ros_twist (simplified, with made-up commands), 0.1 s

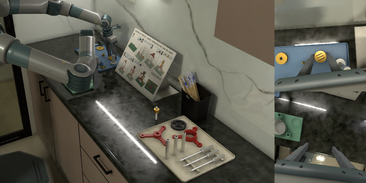R 522 -189 144, 0 1 -100, 26 -97 -1, 105. L 812 302 22, 17 5 -98, 26 -97 0, 52. Base. Camera 96 -1877 1140, 33 79 -52, 93 -38 1

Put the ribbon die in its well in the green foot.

right_twist: {linear: {x: -0.006, y: -0.012, z: -0.009}, angular: {x: 0.00, y: 0.00, z: 0.00}}
right_gripper: {position: 0.105}
left_twist: {linear: {x: 0.000, y: 0.000, z: 0.000}, angular: {x: 0.00, y: 0.00, z: 0.00}}
left_gripper: {position: 0.043}
cmd_vel: {linear: {x: 0.000, y: 0.000}, angular: {z: 0.00}}
